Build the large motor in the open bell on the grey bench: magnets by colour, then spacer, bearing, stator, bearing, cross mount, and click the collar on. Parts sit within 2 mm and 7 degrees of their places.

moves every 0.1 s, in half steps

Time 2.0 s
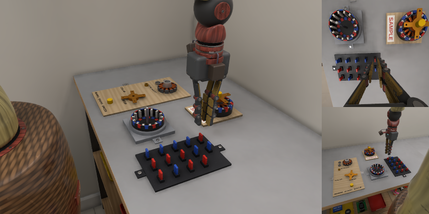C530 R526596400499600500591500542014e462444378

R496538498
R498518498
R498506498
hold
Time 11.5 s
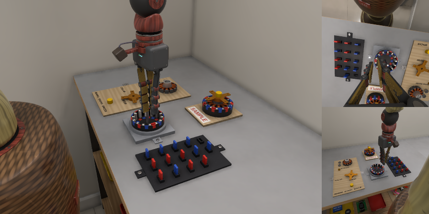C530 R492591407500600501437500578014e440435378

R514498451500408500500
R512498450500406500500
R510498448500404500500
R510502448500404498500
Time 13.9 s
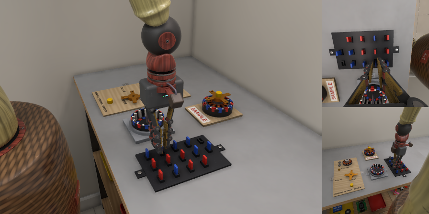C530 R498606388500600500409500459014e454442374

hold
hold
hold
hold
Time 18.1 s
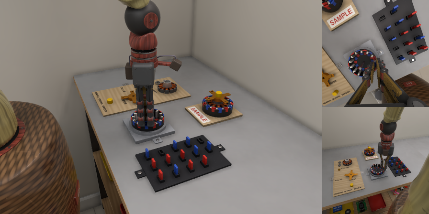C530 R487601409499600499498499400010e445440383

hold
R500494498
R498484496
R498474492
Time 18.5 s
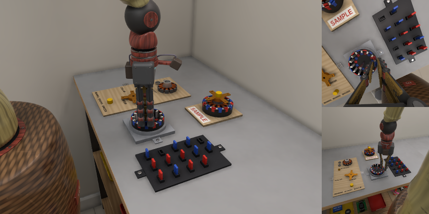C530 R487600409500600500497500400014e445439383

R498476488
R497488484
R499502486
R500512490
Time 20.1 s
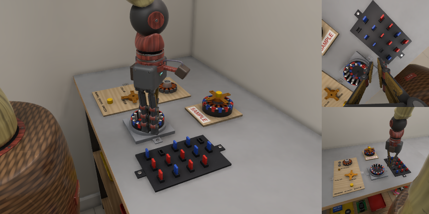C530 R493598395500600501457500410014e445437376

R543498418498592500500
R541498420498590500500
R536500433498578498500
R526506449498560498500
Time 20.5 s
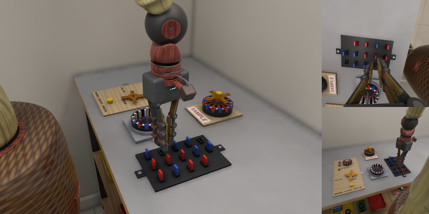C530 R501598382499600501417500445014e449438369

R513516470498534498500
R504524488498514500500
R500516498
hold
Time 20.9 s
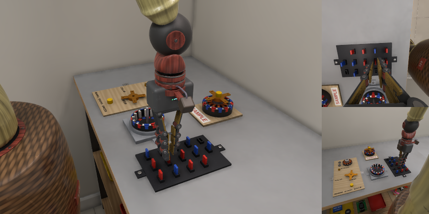C530 R503603378499600500409499459014e454441368

hold
hold
R498508496
R498518496
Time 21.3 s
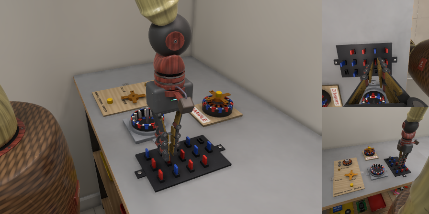C530 R502604378500600500409500459014e454441368

R498518498
R500506498500500498486
hold
hold
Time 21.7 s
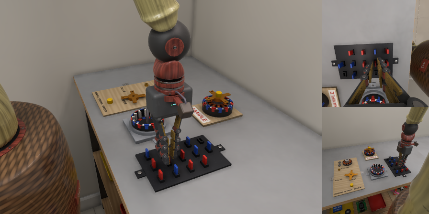C530 R503606378500600500409500459014e456443368

R498498498
hold
hold
hold
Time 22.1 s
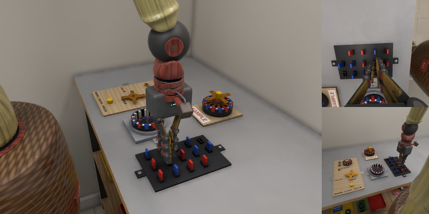C530 R503606378500600500409500459004e456443369

hold
hold
hold
R498494498
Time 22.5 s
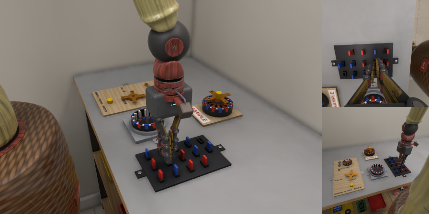C530 R503606378500600500409500459004e456443369

R498482498
R496466502502496500500
R485446521502486500500
R470436543500472502500
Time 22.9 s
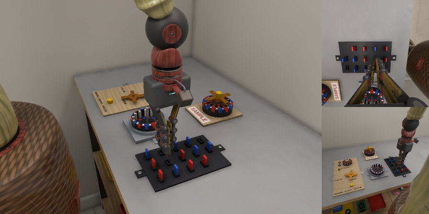C530 R502600380500600501411501455004e451439368

R453450572500456500500
R441474592502444500500
R434492600502436500500
R436498598504438500500
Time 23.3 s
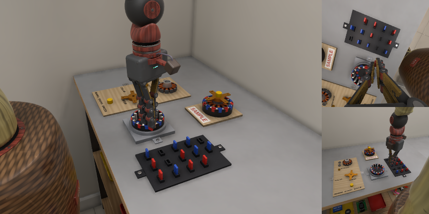C530 R489593400502600500437501422004e440435374

R447500578504450502500
R462500551504464502500
R481508525502480502500
R492516508
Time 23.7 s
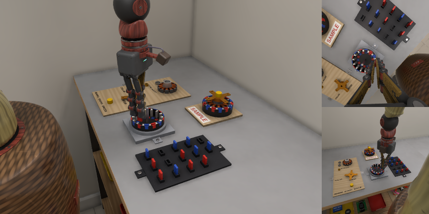C530 R483595409501600501455501411004e437435379

R498512500
hold
hold
hold
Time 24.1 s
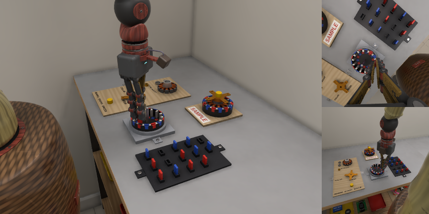C530 R483596410501600501455501411004e438436380

hold
R500498498
hold
hold
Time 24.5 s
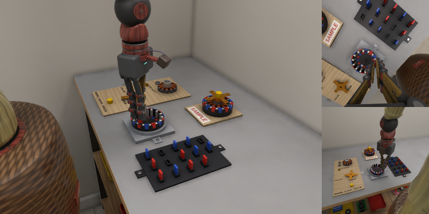C530 R483596410501600501455501411004e438436380

hold
R498500498
R500502498498500500500
R500508498
R498510498
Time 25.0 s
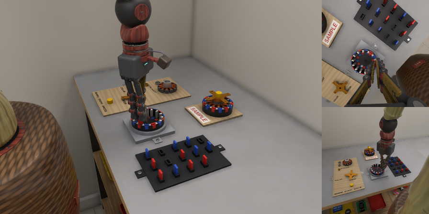C530 R483597410500600500455500411004e439437381

R498508498
hold
hold
hold
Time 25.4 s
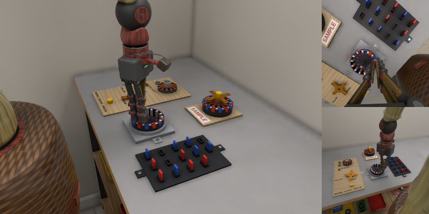C530 R483598410500600500455500411004e440437381

R498504498
R498512498
R500514498
R500512498500500500510
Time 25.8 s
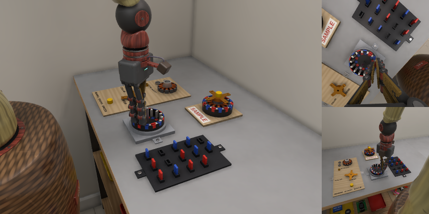C530 R483601410500600500455500411004e441438382

R500506498500500500508
hold
hold
hold
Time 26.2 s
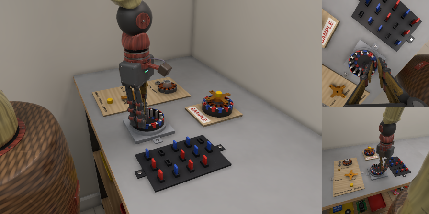C530 R483602410500600500455500411016e442439383

hold
R498494498
R496486496
R496478494
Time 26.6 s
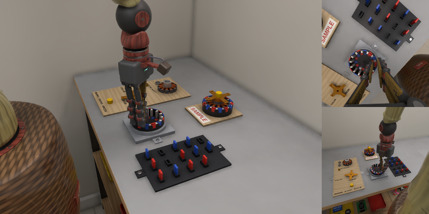C530 R483600410500600500455500411014e442438382

R494478490
R493488486
R493502486e510502504
R494512490e518508511
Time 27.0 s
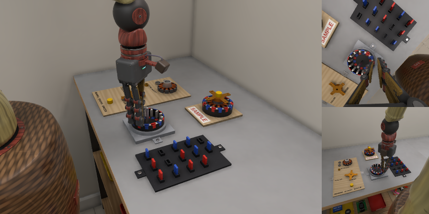C530 R482599407500600500455500411014e440437381

R496520494
R496524496
R496518496
hold
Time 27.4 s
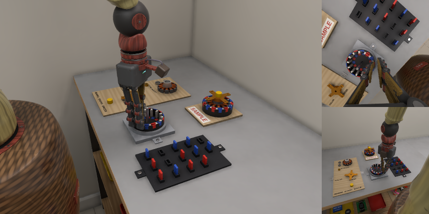C530 R482601408501600501455501411014e442438382

hold
hold
R496492492498502502500
R504478488498506502500
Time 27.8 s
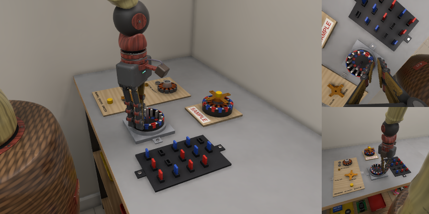C530 R482601407500600501454501411014e442438382

R529476477498524500500
R559484462500546500500
R586494445500566500500
R602498438500576500500
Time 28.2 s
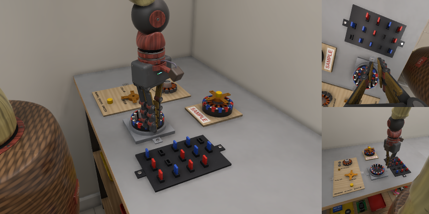C530 R495598399500600501426500432014e446438377

R588500445498568500500
R565504458498552500500
R531514477498528498500
R510522492
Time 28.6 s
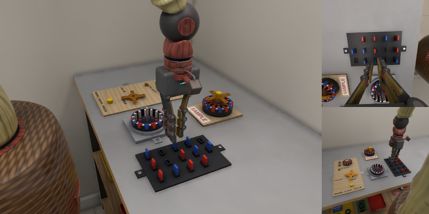C530 R507600392499600501409499458014e455441374

R498518498
R498504498500500498500
hold
hold
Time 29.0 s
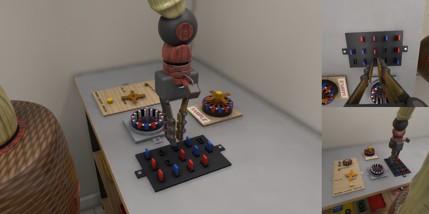C530 R507603392500600500409500459014e456442375

R500508498
R500518500
R500518500
R498508498
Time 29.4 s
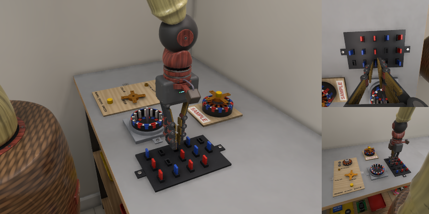C530 R508606392500600500409500458014e459444376

hold
hold
hold
R500498498500500500486
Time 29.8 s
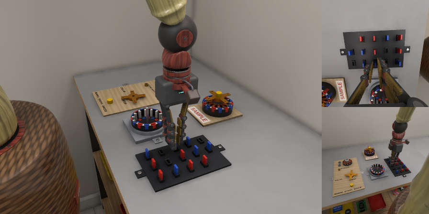C530 R507606392500600500409500458014e459444376

hold
hold
hold
hold
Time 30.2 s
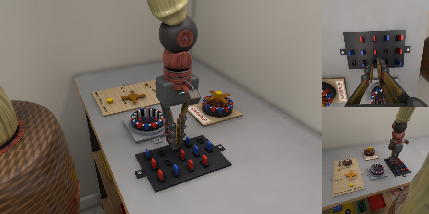C530 R507606392500600500409500458008e459445376

R498496498
hold
hold
hold
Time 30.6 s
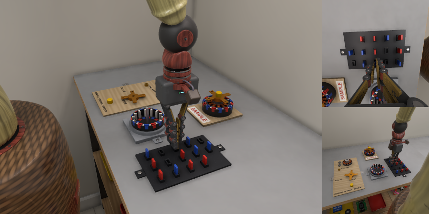C530 R507606392500600500409500458004e459445376

hold
R498494498
R498484498
R494468500
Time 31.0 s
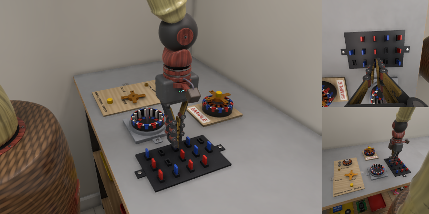C530 R507605392500600500409500458004e458444375

R478446513500496500500
R457436528500490500500
R434448546500484500500
R414472559502480500500
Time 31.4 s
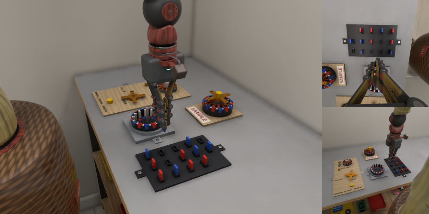C530 R497594399501600500413501451004e446437375

R406490565502478500500
R410496565502478500500
R428498551502482502500
R451500534504488502500
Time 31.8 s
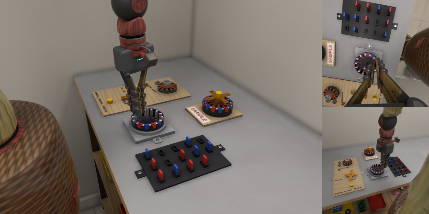C530 R481593411502600500420502440004e436434379

R475510515
R490516504
R498512498
hold
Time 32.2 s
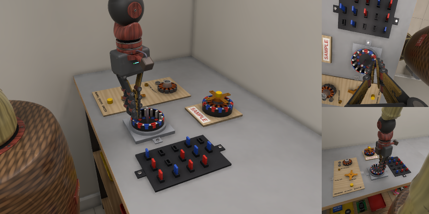C530 R479596413501600501421502439004e437435381

hold
hold
hold
hold
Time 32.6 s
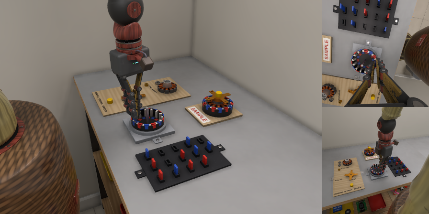C530 R479596413501600502421502439004e436435381

R500498500
hold
hold
hold
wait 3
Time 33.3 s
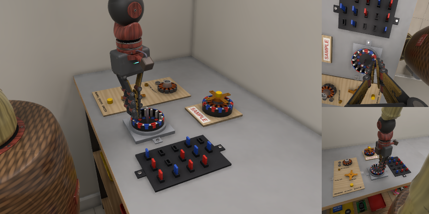C530 R479596413501600502421502439004e437435381

R498500498500500498500
R498502496
R498508496
R498510496
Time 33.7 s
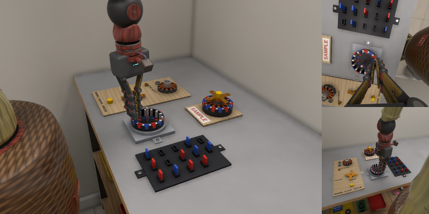C530 R479597413502600501421502439004e437436382

hold
R498500498
hold
hold
R498506498
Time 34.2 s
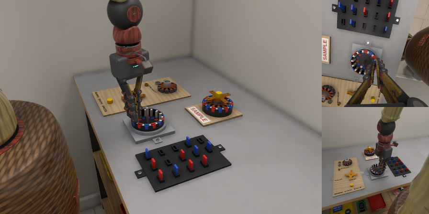C530 R479598413502600501421502439004e438436382

R500512498
R500512498
R500510498500500500510
R498506498500500500508
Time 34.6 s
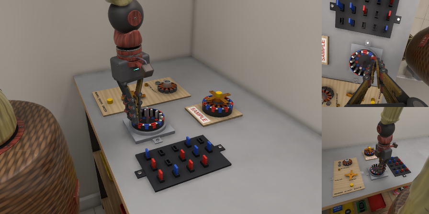C530 R479600413502600501421502439004e440438384

hold
hold
hold
hold
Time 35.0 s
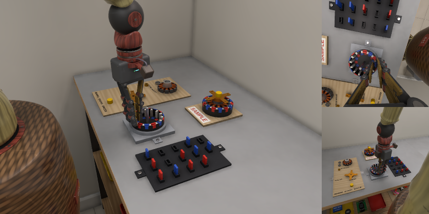C530 R479601413502600501421502439014e440438384

hold
R498486496
R496476496
R492476494498500502500
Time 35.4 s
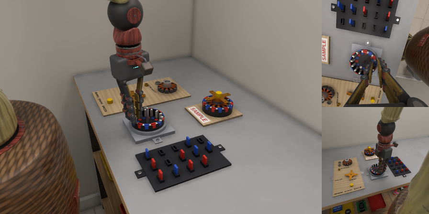C530 R479598412502600501421502439014e438437383

R486488491
R490502490
R494512492500500502500
R496520494
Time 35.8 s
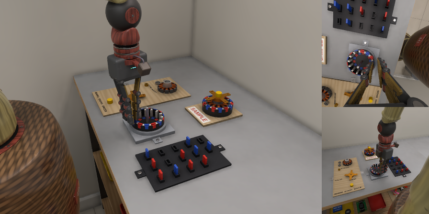C530 R477599411500600500421500439014e438437382

R496524496
R494518496
hold
hold
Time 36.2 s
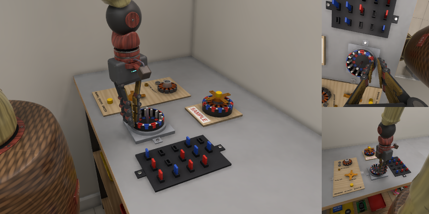C530 R477601411501600501421501439014e439438384

R494506494
R496492494
R504478490
R531476471500506500500
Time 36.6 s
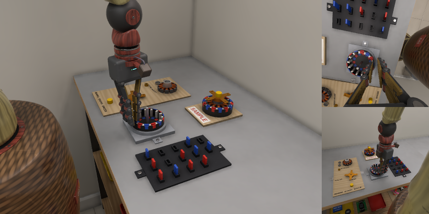C530 R478599410500600500421500439014e438437382

R558484450500512500500
R581494429500516500500
R597498418498518500500
R603498414498520500500
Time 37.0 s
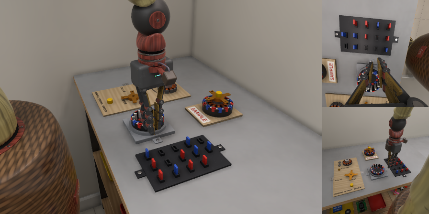C530 R495598396499600501414500449014e445438376

R599498416498520500500
R581500427498516498500
R560504444498512498500
R533514469
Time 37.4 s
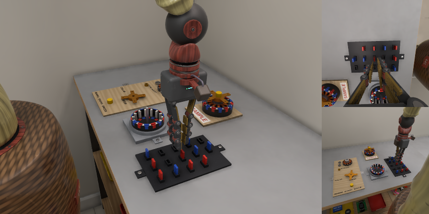C530 R511599383499600501409499458014e455441370

R512522488498504498500
R500518498
hold
hold
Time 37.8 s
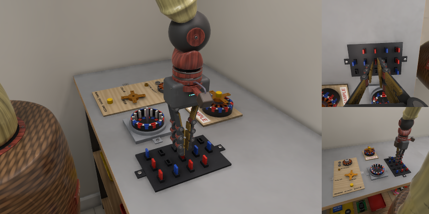C530 R512603382499600500409499459014e459443370

hold
R498508498
R500518498
R498518498
